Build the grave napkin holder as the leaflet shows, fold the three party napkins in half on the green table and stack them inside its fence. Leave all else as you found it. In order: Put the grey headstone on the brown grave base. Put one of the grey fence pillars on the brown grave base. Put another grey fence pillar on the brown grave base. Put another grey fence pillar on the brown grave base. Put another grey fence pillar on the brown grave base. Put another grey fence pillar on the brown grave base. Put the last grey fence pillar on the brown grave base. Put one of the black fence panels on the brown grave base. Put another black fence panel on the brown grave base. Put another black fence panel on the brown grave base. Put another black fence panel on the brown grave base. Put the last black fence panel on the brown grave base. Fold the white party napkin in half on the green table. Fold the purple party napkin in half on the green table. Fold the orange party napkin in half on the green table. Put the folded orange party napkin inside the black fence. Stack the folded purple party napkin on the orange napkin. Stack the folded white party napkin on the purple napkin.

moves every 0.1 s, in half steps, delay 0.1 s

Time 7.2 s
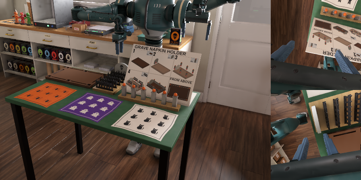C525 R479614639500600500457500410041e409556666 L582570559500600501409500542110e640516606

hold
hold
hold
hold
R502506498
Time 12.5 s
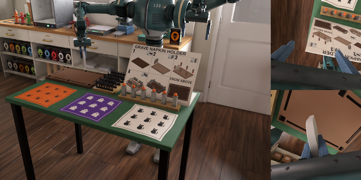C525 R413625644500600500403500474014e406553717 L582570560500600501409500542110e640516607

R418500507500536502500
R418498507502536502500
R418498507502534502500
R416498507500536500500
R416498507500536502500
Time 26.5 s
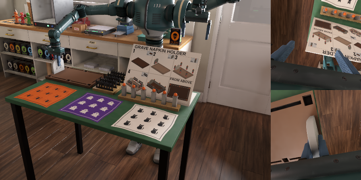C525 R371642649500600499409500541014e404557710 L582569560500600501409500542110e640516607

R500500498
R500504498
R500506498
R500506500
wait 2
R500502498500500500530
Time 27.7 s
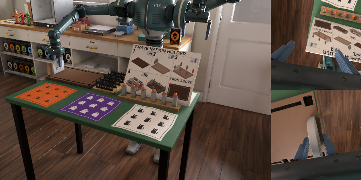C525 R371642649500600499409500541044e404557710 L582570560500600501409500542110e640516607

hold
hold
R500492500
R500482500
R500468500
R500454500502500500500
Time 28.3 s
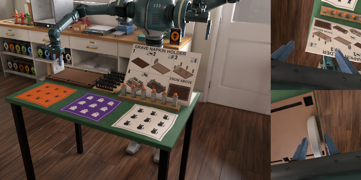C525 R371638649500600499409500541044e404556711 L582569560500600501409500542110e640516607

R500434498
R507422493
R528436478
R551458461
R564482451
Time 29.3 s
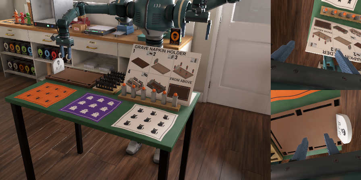C525 R396622630500600500408500540044e403553704 L582570560500600501409500542110e640516607

R571502446
R571502446
R569500446
R571500446e504500438
R571500446500498500500e506496438
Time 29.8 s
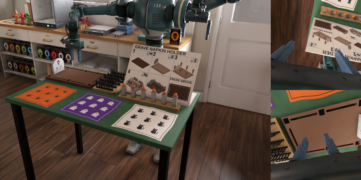C525 R415622616500600500408500540044e403555689 L582569560500600501409500542110e640516607

R570500444
R569502446
R569502446
R571502446
R571502446
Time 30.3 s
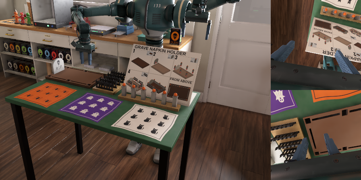C525 R434622601500600500408500539044e408556671 L582569560500600501409500542110e640516607

R571500446
R569500446e533500432
R569500446e537496433
R570500444500498500500
R571502446
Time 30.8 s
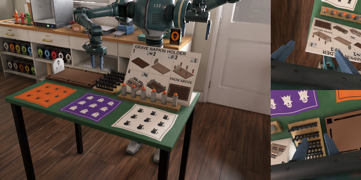C525 R454622587500600501408500539044e417557652 L582569560500600501409500542110e640516607

R571502446
R571500446
R571500446498500500500
R569502446
R569504446e567500450
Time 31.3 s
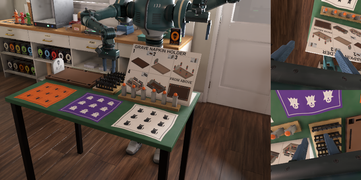C525 R473623573500600501408500539044e433559636 L582569560500600501409500542110e640516607

R568516452
R567526458498498500500
R556534468
R540532478
R524524488
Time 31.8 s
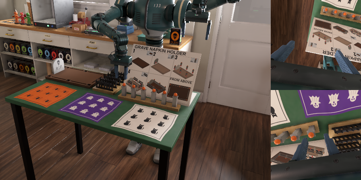C525 R489629563500600500407500538044e450563626 L582570560500600501409500542110e640516607

R515516492
R507508495
hold
hold
hold
R500504502
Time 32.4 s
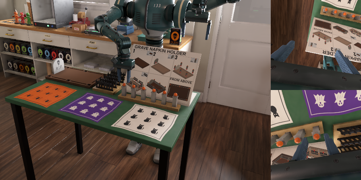C525 R491632562500600500407500538044e453565626 L582570560500600501409500542110e640516607

R500512502500502502500
R501524504
R501534506
R499538506
R500540502
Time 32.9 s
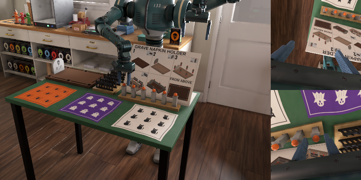C525 R491638563500600500408500539044e454568626 L582570560500600501409500542110e640516607

R500540500
R500536500e510512500
R500528502
R500516500
R500508500
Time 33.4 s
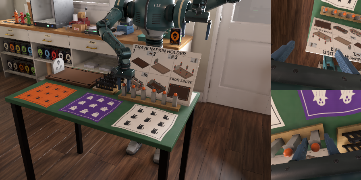C525 R491647563500600500408500539044e456572626 L582570560500600501409500542110e640516607

hold
hold
hold
R500500500500502500460
R500500500500502500460
R500500500500500500460
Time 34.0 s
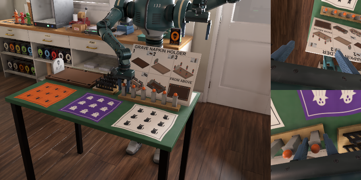C525 R491647563500600500408500540031e456572626 L582570560500600501409500542110e640516607

hold
hold
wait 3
R500492500
R500482500
R500466500
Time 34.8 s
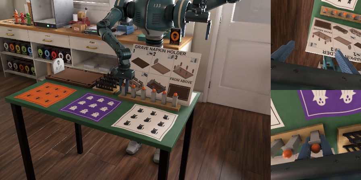C525 R491646563500600500408500539025e455571626 L582570560500600501409500542110e640516607

R500448500
R496430499
R489420504
R465436517e453462513
R438462531502500498500e435472528
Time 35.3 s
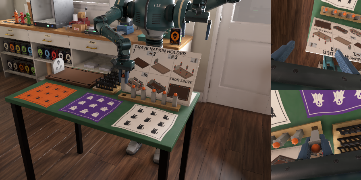C525 R489629564499600499408500539025e448562627 L582570560500600501409500542110e640516607

R423484538e427488539
R418494542e428494545
R417500542e431494550
R419500540
R418500542
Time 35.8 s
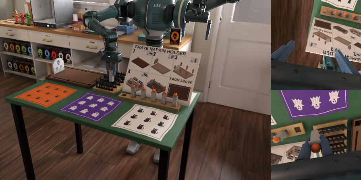C525 R468626574500600500408500539025e429560640 L582570560500600501409500542110e640516607

R418500542500502500500
R418500542
R419500540e457490552
R418500542
R418500542
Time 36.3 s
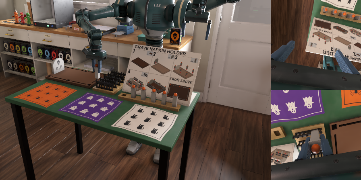C525 R446626585500600500408500540025e416559655 L582570560500600501409500542110e640516607

R418500542
R418500542
R419500540
R419500540
R417498542e482492548
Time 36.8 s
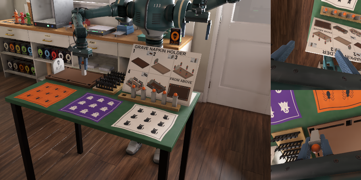C525 R424626596500600500408500540025e408558670 L582570560500600501409500542110e640516607

R418498542e485490546
R417500542502502502500e487492543
R418500542e490498541
R419498540e492498537
R419500540e493492529
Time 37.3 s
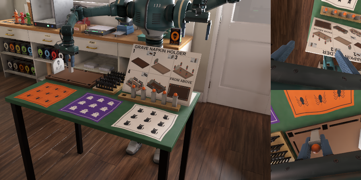C525 R401626607500600500409500540025e405557681 L582570560500600501409500542110e640516607

R419500540500500500500e495496530
R418498542e496502526
R418500542e497500518
R418500542e498498514
R417498542
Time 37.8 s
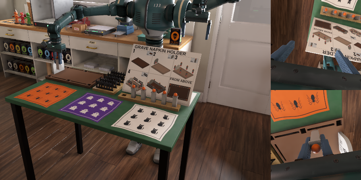C525 R379626617500600500409500540025e404556687 L582569560500600501409500542110e640516607

R419502540
R432524534
R449548526
R472558514
R489554504
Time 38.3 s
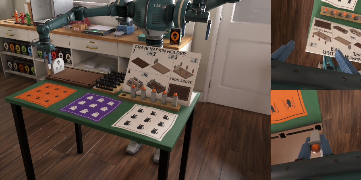C525 R362631626500600500409500541025e404559686 L582569560500600501409500542110e640516607

R500538500
R502522500
R500510500
hold
hold
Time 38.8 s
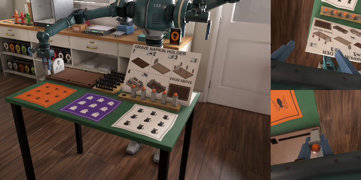C525 R360641626500600500409500541025e405564683 L582569560500600501409500542110e640516607

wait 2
R500502500
R500504500
R502508500
R502510502
R502512502500502500500
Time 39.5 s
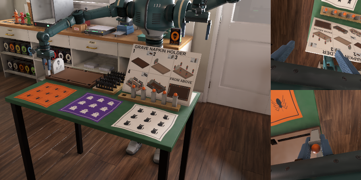C525 R361642626500600500409500541025e405564683 L582570560500600501409500542110e640516607

R500512502
R500510500
R500506500
hold
hold
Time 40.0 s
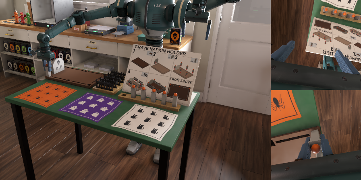C525 R361644627500600500409500542025e406565682 L582569560500600501409500542110e640516607

R502502500
R502500500
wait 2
R500500500
R500504500
R500508500
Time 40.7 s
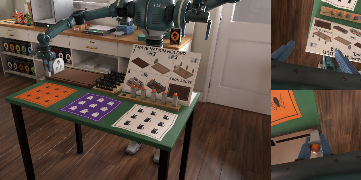C525 R361644627500600500409500541025e406565683 L582570560500600501409500542110e640516607

R500510500
R500508500
R500508500
R500508500
R500508500
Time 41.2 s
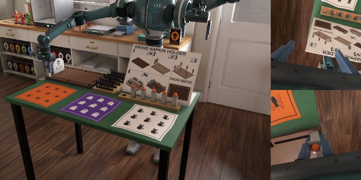C525 R361646627500600500409500541025e406567682 L582569560500600501409500542110e640516607

hold
hold
R500506500
R500510500
R500514500
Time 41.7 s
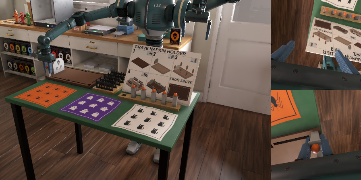C525 R361647627500600500409500542025e406567681 L582569560500600501409500542110e640516607

R500516502
hold
R500518502
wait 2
R500522500
R500528500
R500534502
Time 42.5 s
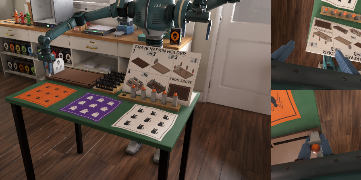C525 R361647627499600500409499542025e406567681 L582570560500600501409499542110e640516607

R500538502
hold
hold
R500534502
R500528502
R500522502
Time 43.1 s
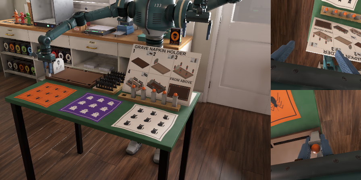C525 R361647627499600500409499542025e406567681 L582570560500600501409499542110e640516607

R500516500e501498494
R500510500
R500504500
R500500500
R500494500
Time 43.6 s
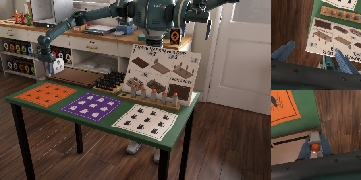C525 R361647627500600500409500541025e406566681 L582570560500600501409500542110e640516607

hold
hold
hold
hold
R500502500
R500504500
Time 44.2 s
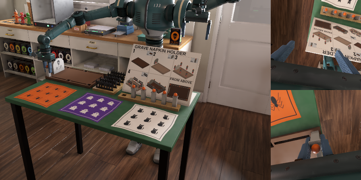C525 R361646627500600500409500541025e406566682 L582569560500600501409500542110e640516607

R500506500
R500506500
hold
hold
R500502500500500500519
R500500500
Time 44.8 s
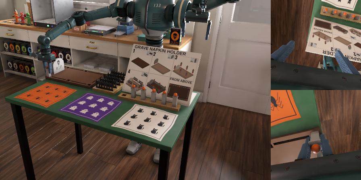C525 R361647627500600500409500541025e406566681 L582569560500600501409500542110e640516607

hold
hold
hold
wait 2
R500492500
R500482500
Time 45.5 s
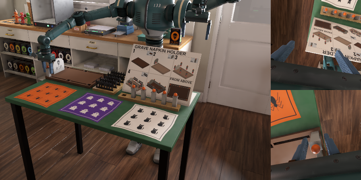C525 R361647627500600500409500541044e406566682 L582569560500600501409500542110e640516607

R500466500
R500450500
R502432498
R509420495
R531432485
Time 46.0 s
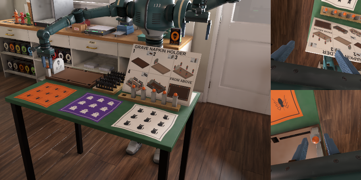C525 R361634627500600500409500541044e404559687 L582569560500600501409500542110e640516607

R557456471e496476514
R573480461e499484506
R579494460500500498500e500494498
R581500460e501498492
R582502458e502500484
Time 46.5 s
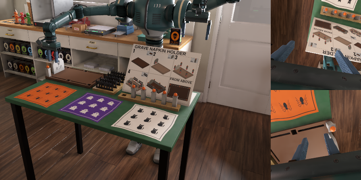C525 R378625619500600500409500541044e403556688 L582570560500600501409500542110e640516607

R584502457e503502478
R583500458498498500500e503502478
R583500460e504502474
R582500458e506498462
R582500458e508502461
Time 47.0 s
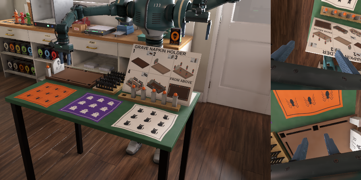C525 R401625608500600499409500541044e405556681 L582570560500600501409500542110e640516607

R582500458e510506459
R582500458e513506454
R583500458e516504450
R583500458e518502448
R582500458
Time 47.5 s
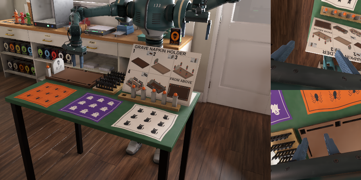C525 R423625597500600500409500541044e409557668 L582569560500600501409500542110e640516607

R581500460
R583500458500498498500
R582500458
R582500458
R581500460e542502440
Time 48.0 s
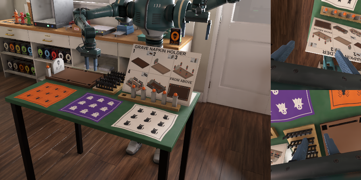C525 R446625586500600500408500540044e417559653 L582569560500600501409500542110e640516607

R583500458e546496440
R582500458
R582500458
R581500460
R583500458
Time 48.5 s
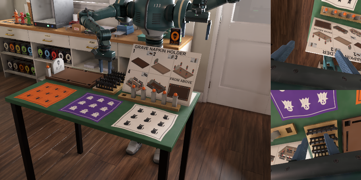C525 R468625575500600500408500540044e431560638 L582570560500600501409500542110e640516607

R582500458
R582500458500498502500
R581500460e575498459
R581500460e579494464
R582500458498500500500
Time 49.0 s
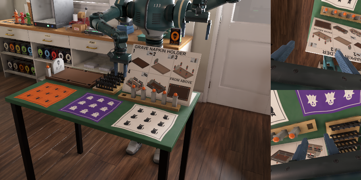C525 R490625564500600501408499539044e452561625 L582570560500600501409500542110e640516607

R579504460
R555520472
R527536486
R507536495
R502524498
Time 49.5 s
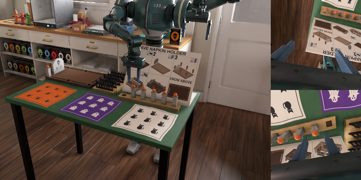C525 R505630557500600500408500539044e468565622 L582570560500600501409500542110e640516607

R500512500
hold
hold
hold
hold
hold
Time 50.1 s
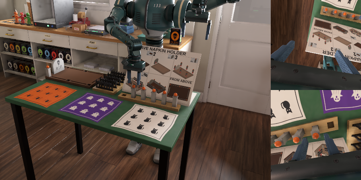C525 R505633557500600500408500539044e468565622 L582570560500600501409500542110e640516607

R500498498
hold
R500498500
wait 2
R500506500
R500512500
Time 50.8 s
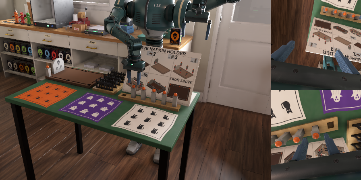C525 R505632557500600500408500539044e468565622 L582570560500600501409500542110e640516607

R500524500
R498534498
R498538498
R500536500
R500538502
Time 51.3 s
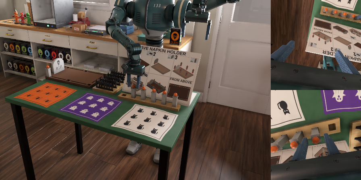C525 R505639557500600500408500539044e471569622 L582570560500600501409500542110e640516607

R500536500
R500526500
R500516500
hold
hold
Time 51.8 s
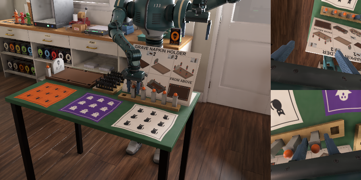C525 R505647557500600500408500539044e474573623 L582569560500600501409500542110e640516607

hold
R500500500500500500460
R500500500500500500460
R500500500500500500461
hold
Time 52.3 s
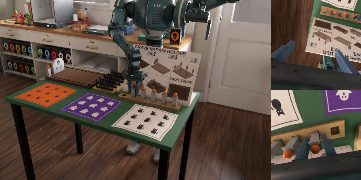C525 R505647557500600500408500539026e474573623 L582569560500600501409500542110e640516607

hold
hold
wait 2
R500492500
R500482500
R500466498
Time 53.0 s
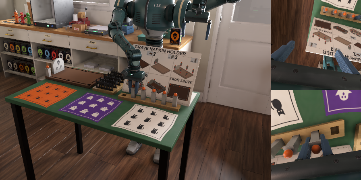C525 R505645557500600500408500539025e473572623 L582570560500600501409500542110e640516607

R500450500e481468491
R498432502
R489422504
R469436519
R446460536502500498500
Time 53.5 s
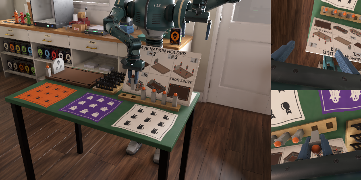C525 R502629559500600500408500539025e463563622 L582570560500600501409500542110e640516607

R430482546e407484528
R425494549
R425500551
R423500549
R423500549
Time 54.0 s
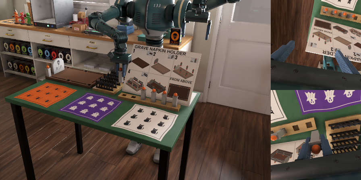C525 R482626571500600500408500539025e439561632 L582570560500600501409500542110e640516607

R425500549
R425500549e437488551
R427500551500502500500
R430500556
R434502560
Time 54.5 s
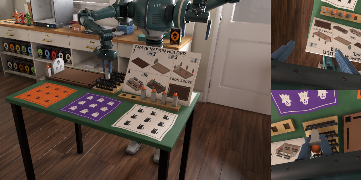C525 R462626585500600499408501540025e421559648 L582570560500600501409500542110e640516607

R437500563502500500500
R439500565
R439500567
R439500567e464490575
R441500566e467484578
